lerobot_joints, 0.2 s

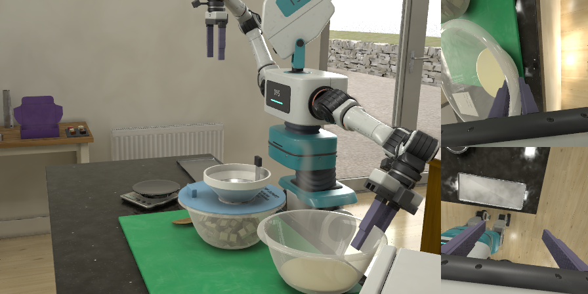R joints -7 143 50 89 149 -114 41, 300 -250 435, 0 0 -100, 0 -100 0, 128. L joints 145 107 -111 52 -96 87 -143, 295 796 87, 52 0 -85, -85 -1 -52, 19. Torso joints 389. Base. Camera 961 1747 590, -32 -92 -24, -95 32 1
{"right_j1.pos": -6.6, "right_j2.pos": 142.5, "right_j3.pos": 50.5, "right_j4.pos": 88.8, "right_j5.pos": 148.8, "right_j6.pos": -114.1, "right_j7.pos": 41.1, "right_grip.pos": 100, "left_j1.pos": 144.7, "left_j2.pos": 107.3, "left_j3.pos": -110.9, "left_j4.pos": 52.4, "left_j5.pos": -96.4, "left_j6.pos": 87.0, "left_j7.pos": -143.1, "left_grip.pos": 15, "t1.pos": 388.8, "forward.pos": 0.0, "left.pos": 0.0, "turn_left.pos": 0.0}

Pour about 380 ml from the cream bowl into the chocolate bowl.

{"right_j1.pos": -6.6, "right_j2.pos": 142.5, "right_j3.pos": 50.5, "right_j4.pos": 88.9, "right_j5.pos": 148.8, "right_j6.pos": -114.1, "right_j7.pos": 41.1, "right_grip.pos": 100, "left_j1.pos": 144.5, "left_j2.pos": 107.4, "left_j3.pos": -110.3, "left_j4.pos": 52.9, "left_j5.pos": -96.7, "left_j6.pos": 87.1, "left_j7.pos": -143.1, "left_grip.pos": 0, "t1.pos": 388.7, "forward.pos": 0.0, "left.pos": -0.1, "turn_left.pos": 0.0}
